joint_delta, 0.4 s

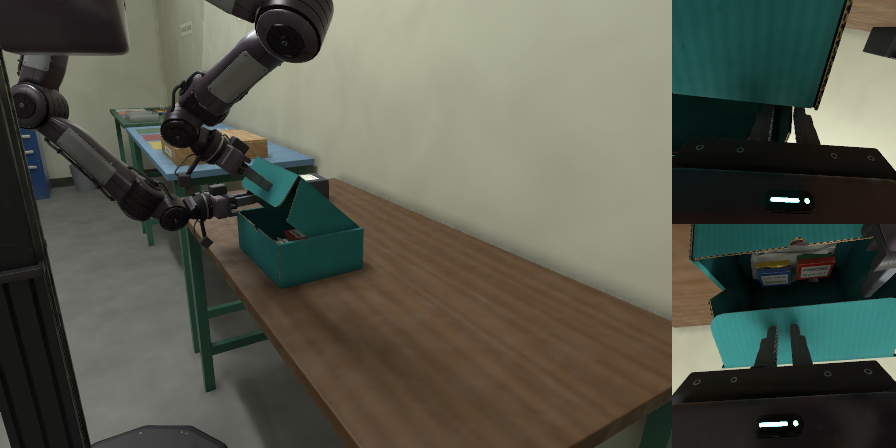R joints 63 22 -122 115 -25 -90 145, 369 -33 204, 77 -1 -64, 1 100 0, 15. L joints -23 1 -32 72 43 39 19, 399 110 135, 100 5 3, -5 100 -6, 24. Torso joints 945. Base. Camera 32 -950 446, 46 82 -33, 87 -49 0

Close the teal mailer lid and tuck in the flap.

R498500504496499503497500 L452506495521515528504500 B500500500
